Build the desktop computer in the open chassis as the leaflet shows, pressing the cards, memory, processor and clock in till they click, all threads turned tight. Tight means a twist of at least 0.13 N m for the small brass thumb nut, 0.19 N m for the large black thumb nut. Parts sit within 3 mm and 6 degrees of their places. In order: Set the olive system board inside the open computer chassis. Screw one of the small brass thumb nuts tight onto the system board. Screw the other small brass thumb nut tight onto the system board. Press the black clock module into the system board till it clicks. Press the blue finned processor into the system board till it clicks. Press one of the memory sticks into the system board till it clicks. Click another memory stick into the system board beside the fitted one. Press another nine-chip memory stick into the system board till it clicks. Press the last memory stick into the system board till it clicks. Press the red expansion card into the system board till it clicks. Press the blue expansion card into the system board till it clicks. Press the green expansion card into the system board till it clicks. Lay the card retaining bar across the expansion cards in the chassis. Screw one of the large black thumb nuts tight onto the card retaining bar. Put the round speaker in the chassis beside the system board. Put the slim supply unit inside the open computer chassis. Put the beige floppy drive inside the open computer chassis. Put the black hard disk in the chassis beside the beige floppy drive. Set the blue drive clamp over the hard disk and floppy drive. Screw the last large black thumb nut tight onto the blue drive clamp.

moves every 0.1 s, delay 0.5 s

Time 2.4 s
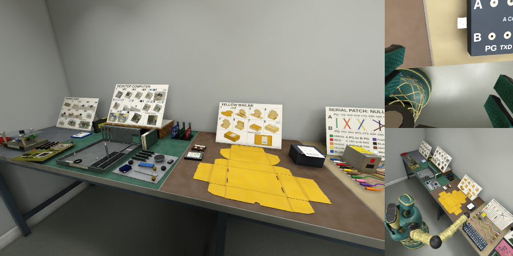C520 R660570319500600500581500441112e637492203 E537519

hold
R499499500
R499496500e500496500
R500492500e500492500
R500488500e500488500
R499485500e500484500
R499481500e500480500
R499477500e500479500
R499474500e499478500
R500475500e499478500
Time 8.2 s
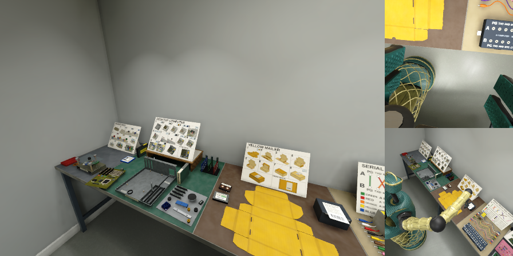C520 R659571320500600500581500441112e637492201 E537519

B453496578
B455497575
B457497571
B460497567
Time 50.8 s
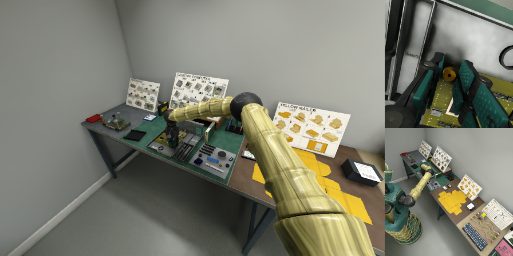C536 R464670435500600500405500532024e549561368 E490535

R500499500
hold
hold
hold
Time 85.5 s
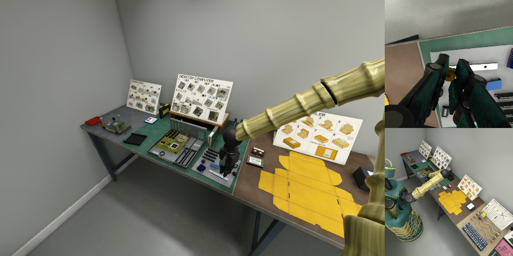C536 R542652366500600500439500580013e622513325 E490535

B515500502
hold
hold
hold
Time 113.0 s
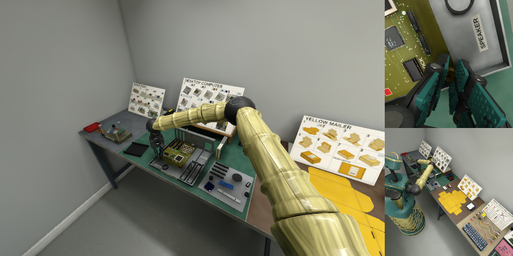C536 R443671412500600500405500470013e543564368 E490535

R501499501499553500500
R501499501499553500500e492488497
R501499500499554499500
R501499500499554499500e490487496
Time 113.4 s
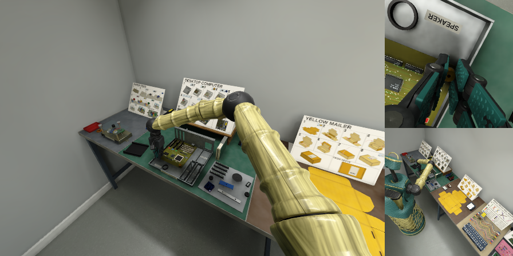C536 R443671412500600500411500546013e541559367 E490535

R501499500499554500500
R501499500500555500500e488486495
R501499500500556500500
R501499500499556500500
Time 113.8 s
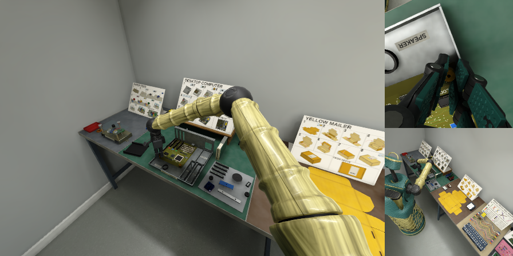C536 R443671412500600500470500595013e537554366 E490535

R501499500500555500500e485484493
R501499500500555500500
R501499500500556500500
R501499500500557499500e479485490
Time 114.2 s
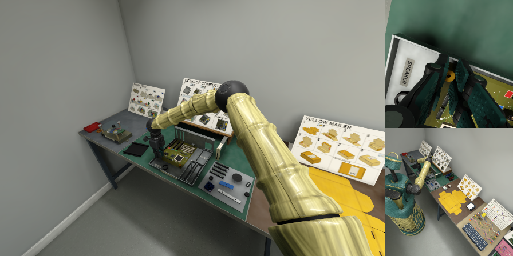C536 R443671412500600500549500587013e532548363 E490535

R501499500500558499500
R501499500500558500500
R501499500500558499500e474486487
R501499500499558499500
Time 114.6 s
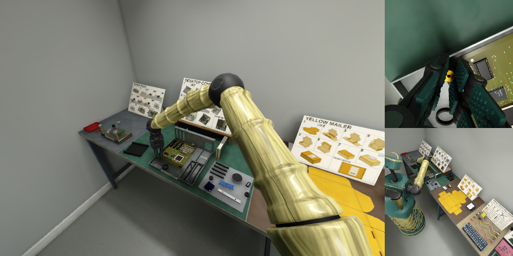C536 R443671412499600500597501523013e525541360 E490535

R501499500499545500500
R501499500500522499500
hold
hold
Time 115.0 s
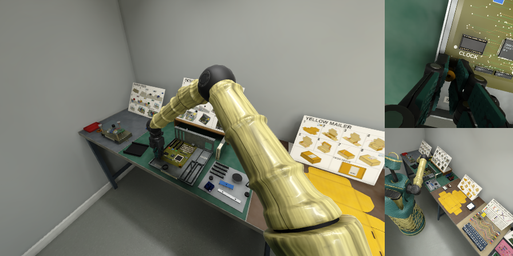C536 R443671412499600500581501441013e515535355 E490535

R501499500500499499511
hold
hold
R500500500500500500500
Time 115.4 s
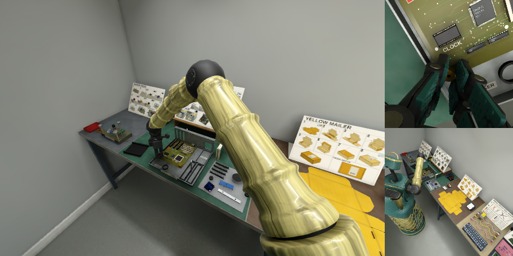C536 R443671412499600501531501405013e508531351 E490535

R499500500500496500500
R499500500500476500500
R499500499500454500500e523511513
R500500500500444500500
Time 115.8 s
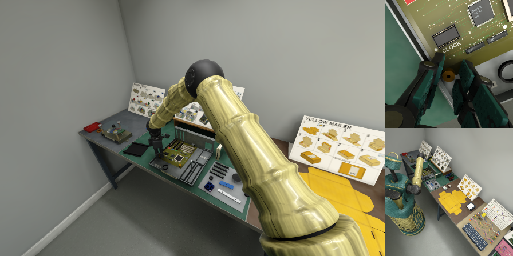C536 R443671412500600501531501405024e507531350 E490535

R501500501500443500500
R500500500500443500500e526516513
R500499499500443500500
R501500500499444500500
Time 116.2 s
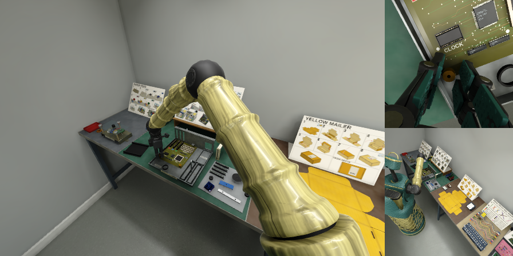C536 R443671412500600501545500411024e509532352 E490535

R501500500499445500500e521517510
R500500500500445500500
R500500500500445500500e518518508
R499500499500445500500
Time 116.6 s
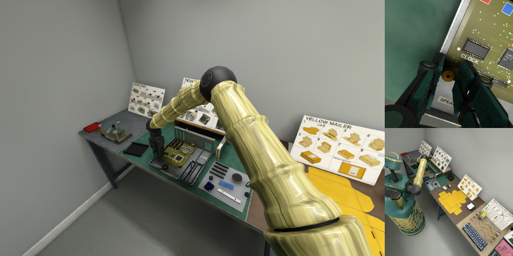C536 R443670412500600501597500475024e520537357 E490535

R500500500500445501500
R500500500500446501500e513513505
R500501500500448500500e513516505
R500500499500448500500e513520506
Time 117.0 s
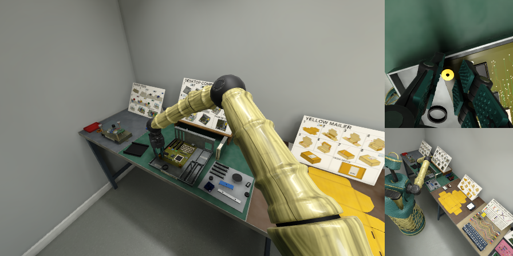C536 R443671412500600499583500555024e529544362 E490535

R500500500500448500500e514520505
R500500500500448500500
R500500499500448500500e507513503
R500500500500448500500
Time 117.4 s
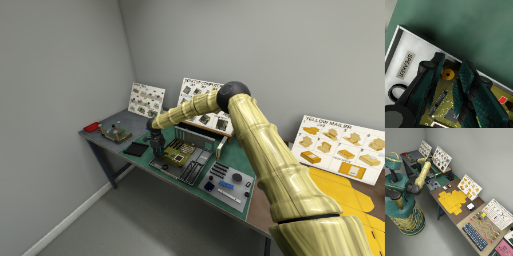C536 R443671412500600499515501599024e535551365 E490535

R500500500500448501500e507510502
R500500500500448501500
R500500500500447500500e506509501
R499500499500447500500e505512502
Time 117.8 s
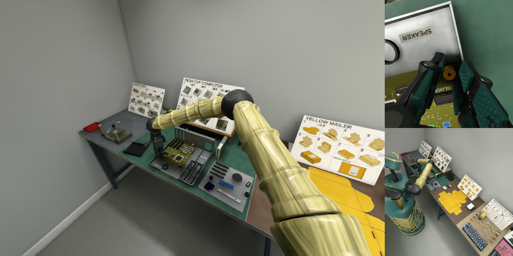C536 R443670412501600499441501581024e540558366 E490535

R499500500500448500500
R500500500500448500500e506510501
R500500499500460501476e508515502
R500500499500481500500
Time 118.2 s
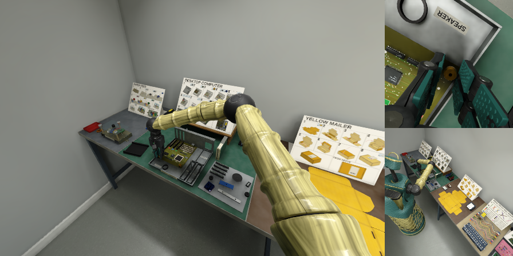C536 R443670412500600499401500515024e543563367 E490535

R500499500500495500500
hold
hold
hold
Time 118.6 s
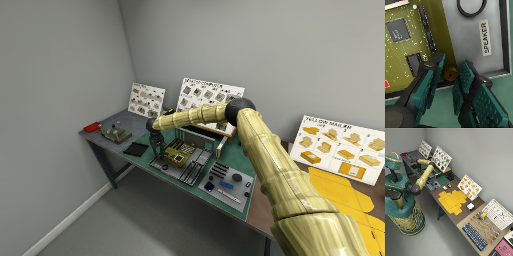C536 R443671412501600500420500440024e545567368 E490535

hold
hold
R501500501500523500500
R501500501500545500500
